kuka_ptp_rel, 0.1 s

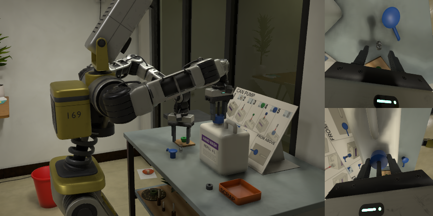R joints 105 -2 -107 54 -67 85 136, 528 24 203, 0 0 -100, -99 -12 0, 46. L joints 99 41 -120 102 -89 65 -76, 437 191 57, 1 0 -100, -71 71 0, 56. Torso joints 386. Base. Camera -209 -1184 612, 36 90 -26, 93 -38 -1

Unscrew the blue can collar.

R: PTP_REL {A1 -0.43, A2 0.10, A3 0.88, A4 -0.06, A5 -0.93, A6 0.51, A7 -11.38}
R: GRIP(35.5)
L: PTP_REL {A1 -0.08, A2 1.24, A3 0.47, A4 -3.14, A5 1.19, A6 0.81, A7 -4.51}
L: GRIP(58.4)
